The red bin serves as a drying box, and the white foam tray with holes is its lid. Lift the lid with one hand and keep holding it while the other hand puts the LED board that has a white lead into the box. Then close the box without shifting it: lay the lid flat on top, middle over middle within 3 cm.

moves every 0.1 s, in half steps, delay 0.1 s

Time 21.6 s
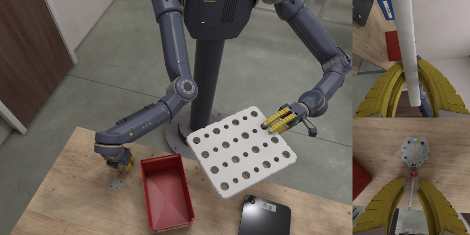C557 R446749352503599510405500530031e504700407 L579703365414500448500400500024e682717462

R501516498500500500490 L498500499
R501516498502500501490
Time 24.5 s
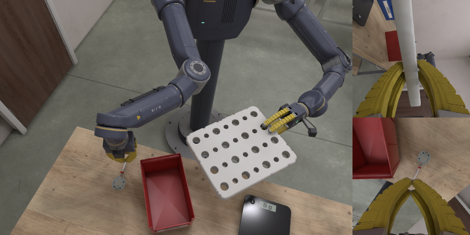C557 R454716346500600507400500495000e513674402 L579703365414500448500400500024e682717462

R479564532503530499500
R483576525503532499500
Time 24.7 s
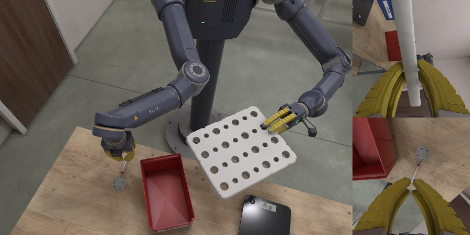C557 R452721349501600509400500504011e513677403 L579703365414500448500400500024e682717462

R488582516503530499500
R493578508503522499500
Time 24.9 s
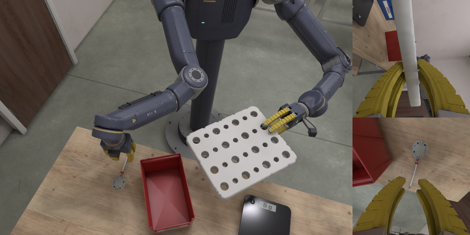C557 R450728352502600509401500515031e512684404 L579703365414500448500400500024e682717462

R498560503502514501500
R499540502
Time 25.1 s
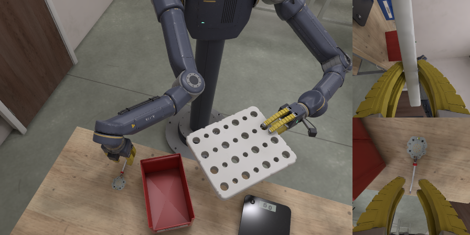C557 R449737353503599510403500524031e510691405 L579703365414500448500400500024e682717462

R500520500
R500508500
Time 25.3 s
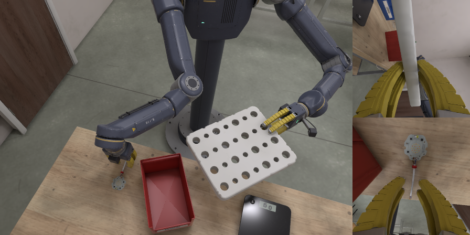C557 R449741353503599511404500527031e509695406 L579703365414500448500400500024e682717462

hold
hold
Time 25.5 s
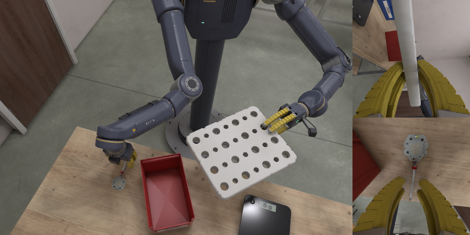C557 R449742353503599511404500526031e508695407 L579703365414500448500400500024e682717462

hold
R497506501
R497514501
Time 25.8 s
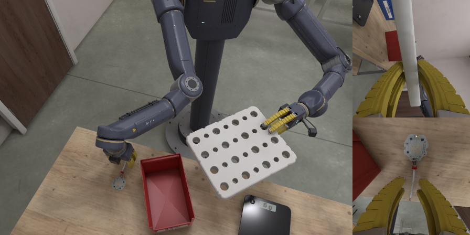C557 R449742353503599510404500526031e509695407 L579703365414500448500400500024e682717462

R496526500498502499500
R496532500
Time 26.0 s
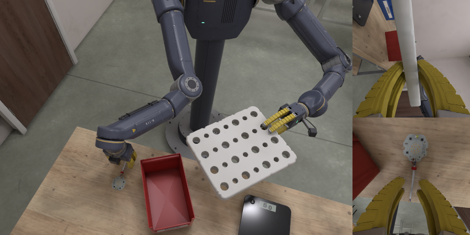C557 R449744353503599510404500526031e508696407 L579703365414500448500400500024e682717462

R497528501
R500518500500500500482
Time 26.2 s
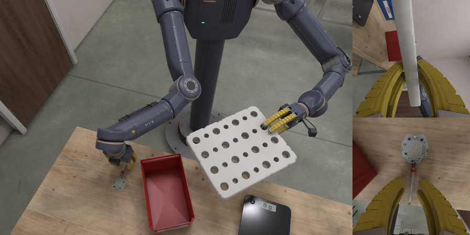C557 R448747353503599510404500527031e507699408 L579703365414500448500400500024e682717462

R500512500
R499510502
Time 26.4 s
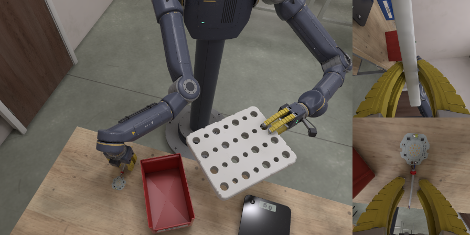C557 R448749353503599510404500527031e507700408 L579703365414500448500400500024e682717462

R500512500
R502510501500500500480
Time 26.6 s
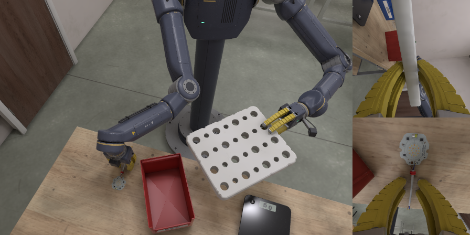C557 R448749353503600510404500527020e506701408 L579703365414500448500400500024e682717462

hold
hold
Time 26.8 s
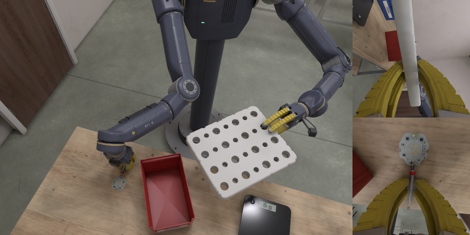C557 R448749353503600509404500527009e507701408 L579703365414500448500400500024e682717462

R500506500
hold
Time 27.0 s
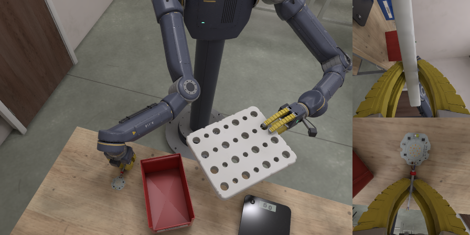C557 R448750353503600509404500527003e507701408 L579703365414500448500400500024e682717462

hold
R500496500
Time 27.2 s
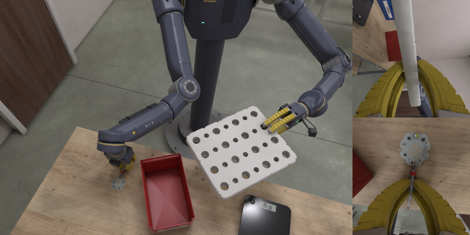C557 R448750353503600509404500527003e507701408 L579703365414500448500400500024e682717462

R500486500
R500464500502494501500
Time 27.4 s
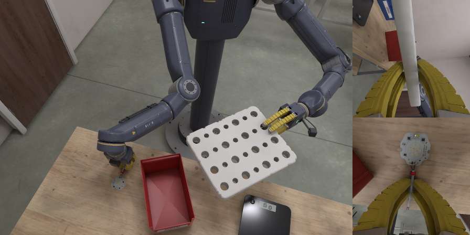C557 R448749353503600509404500527003e507701408 L579703365414500448500400500024e682717462

R500442500502490501500
R501420498502482501500
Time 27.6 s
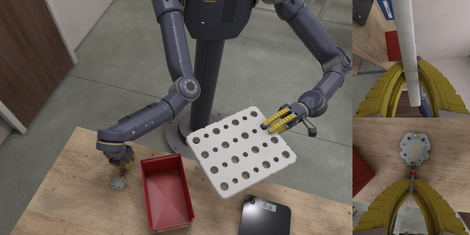C557 R448746353503599510403500526003e507699408 L579703365414500448500400500024e682717462

R502408497502474501500e521418477
R507400492503468502500
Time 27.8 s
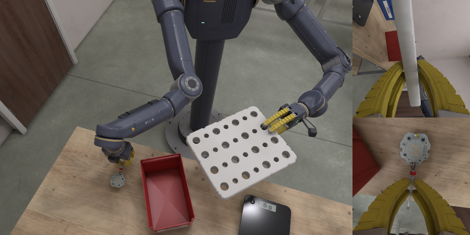C557 R448739353502599510402500520003e509693406 L579703365414500448500400500024e682718462

R514400488503464502500
R529410480506462501500
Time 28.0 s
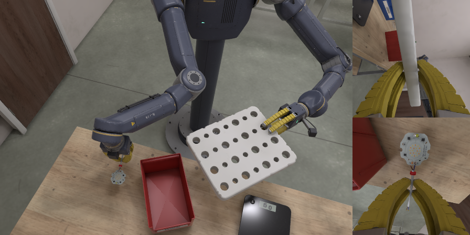C557 R449728352500599511400499509003e511684404 L579703365414500448500400500024e682717462

R541422471506462501500
R554442460506462501500
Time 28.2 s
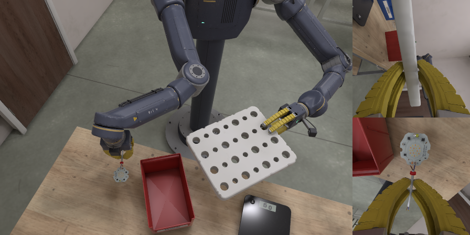C557 R451719351498599512400499496003e513675402 L579703365414500448500400500024e682717462

R566462453504462500500
R576482448504462500500
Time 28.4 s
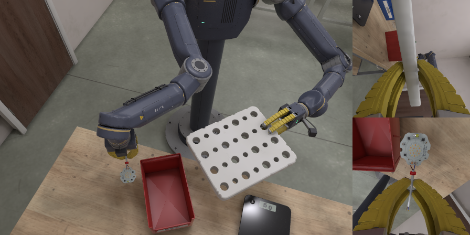C557 R457712347496599514402498482003e515669402 L579703365414500448500400500024e682717462

R583494443504464500500
R585498441504464500500
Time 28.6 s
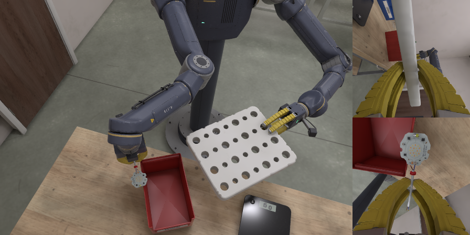C557 R464710341494599515405499468003e516667402 L579703365414500448500400500024e682717462

R583500440503464499500
R574500447502468497500
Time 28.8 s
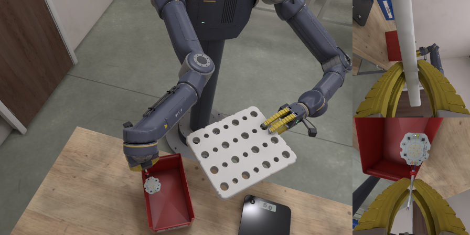C557 R473710335491598517410499456003e516665402 L579703365414500448500400500024e682717462

R564502457502472497500
R542500469501482498500
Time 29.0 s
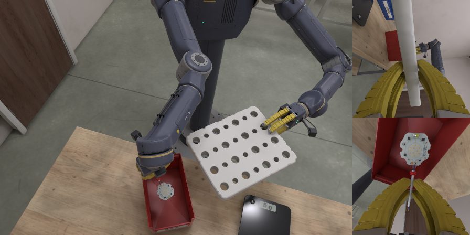C557 R481710329489598517416500445003e513663401 L579703365414500448500400500024e682717462

R526500481501490498500
R511500490499496497500
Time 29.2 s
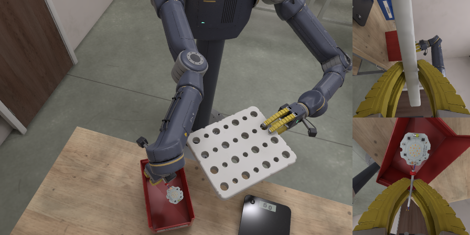C557 R487710326487598518421501439003e509661400 L579703365414500448500400500024e682717462

hold
hold
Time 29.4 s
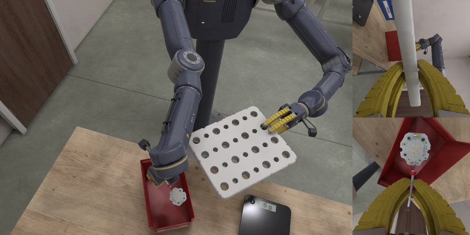C557 R488710325488598518422501437003e507660399 L579703365414500448500400500024e682717462

hold
R499510502
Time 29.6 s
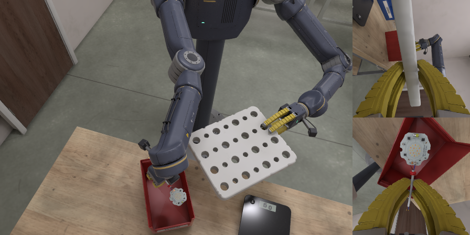C557 R488709325488598517422501438003e507660399 L579703365414500448500400500024e682717462

R500522504
R500546504
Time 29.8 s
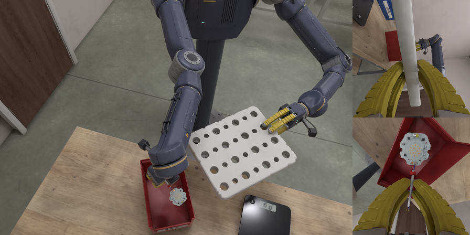C557 R488710325488598517422501438003e508661399 L579703365414500448500400500024e682717462

R501568503499500502500
R499590502
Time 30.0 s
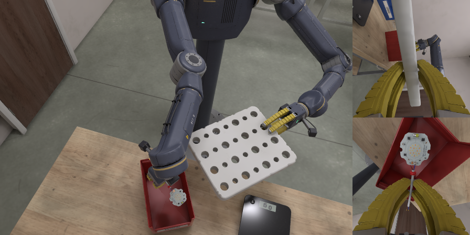C557 R488714325488598517422502438003e509664400 L579703365414500448500400500024e682717462

R500598500
R500596500
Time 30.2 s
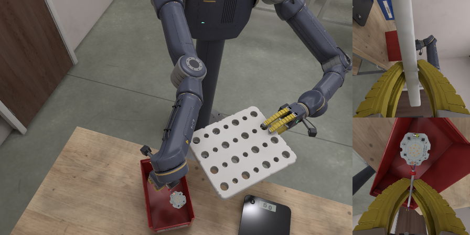C557 R488723325488598517422501438003e509669400 L579703365414500448500400500024e682717462

R500586500
R500568500
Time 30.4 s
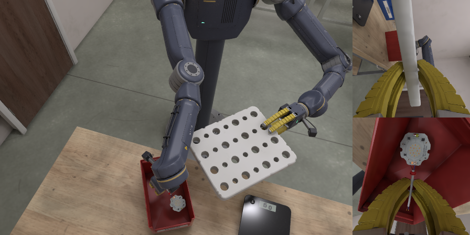C557 R488734326487598517422501438003e507674401 L579703365414500448500400500024e682717462

R498550499
R500532500
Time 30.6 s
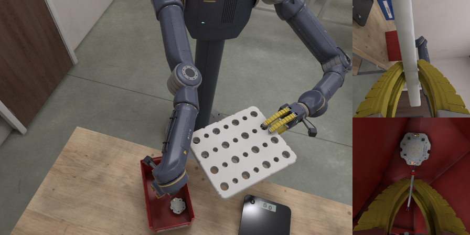C557 R488741326487598517422501438003e506678401 L579703365414500448500400500024e682717462

R501518498498500499516
R501506498
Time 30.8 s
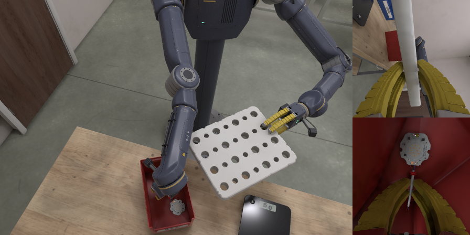C557 R488745326487598517422501438003e504680401 L579703365414500448500400500024e682717462

R500502500
hold
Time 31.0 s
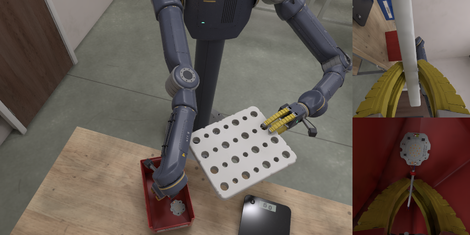C557 R488746325488598516422501438003e504680401 L579703365414500448500400500024e682717462

hold
hold
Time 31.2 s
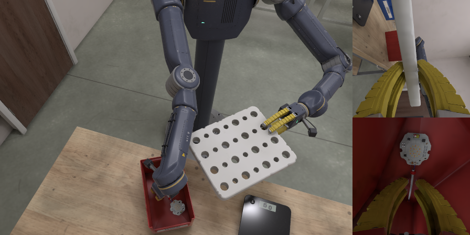C557 R488746325488598516422501438023e505680401 L579703365414500448500400500024e682717462

hold
hold
R500488500
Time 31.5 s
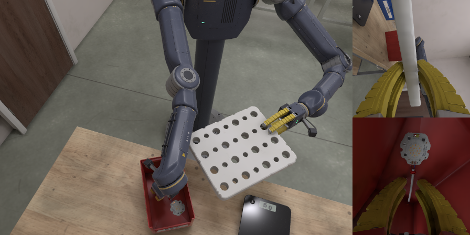C557 R488746326488598516422501438023e505680401 L579703365414500448500400500024e682717462

R500472500
R500444500
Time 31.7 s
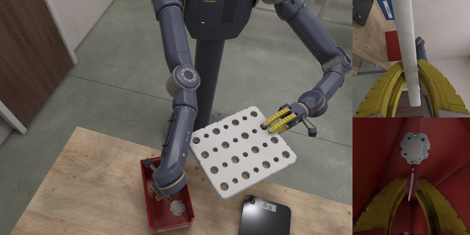C557 R488744326488598516422501437023e505680401 L579703365414500448500400500024e682717462

R500422500
R500402500
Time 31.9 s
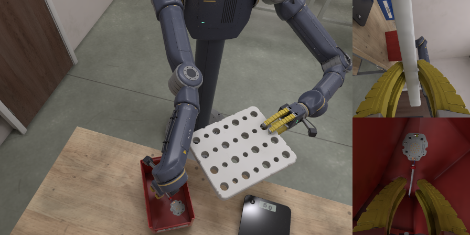C557 R488738325488598516422501438023e507678401 L579703365414500448500400500024e682717462

R500392500502500501540
R495390504502500501540e510434495
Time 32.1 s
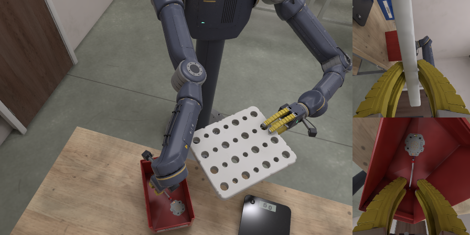C557 R488727325488598516422500438023e510673401 L579703365414500448500400500024e682718462

R489394510503500499540 L498500499
R478400524503500499540 L490500494
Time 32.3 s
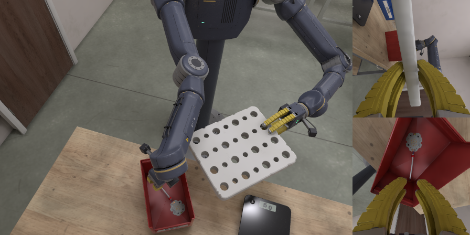C557 R487716326488598516422501437026e511667401 L579703365414500448500400500024e682718462

R466408538502500501540 L475500487500502500500
R456416550500500500540 L453500474500504500500
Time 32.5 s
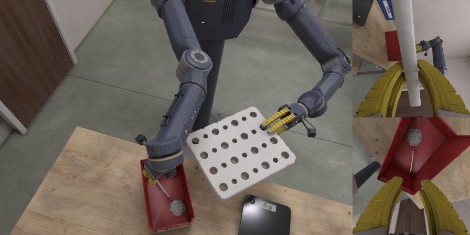C557 R485706329488598516422501437051e514661401 L577703364414500449500400500024e682718461

R448420560502500501540 L433500460500506500500
R441422563502500501540 L412502452500508500500
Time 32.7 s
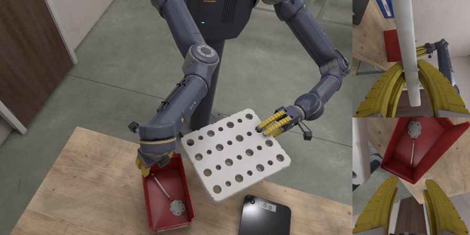C557 R480697334488598515422501437064e519657402 L572703361413500450500400500024e679718457

R441422563502500501540 L404502447500506500500
R444426562503500502532 L400502445500506500500
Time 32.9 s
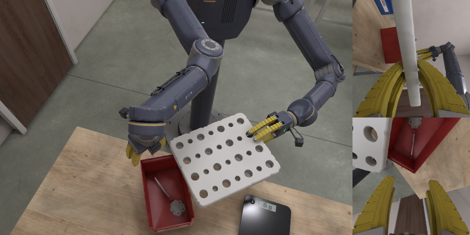C557 R474689341488598515422500437084e522652404 L562703355412500453500400500024e672719450

R447432557 L401502443500508500500
R459446545e498466503 L401502443500508500500
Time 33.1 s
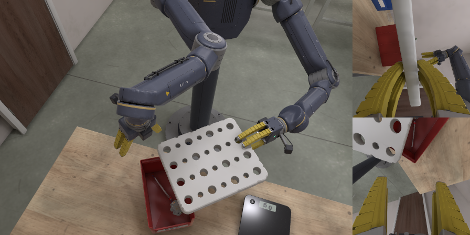C557 R468681347488598516422501437109e524647405 L552703350410500456500400500024e663720442

R471460532e496478502 L401504443500506500500
R482480517 L401508443500506500500
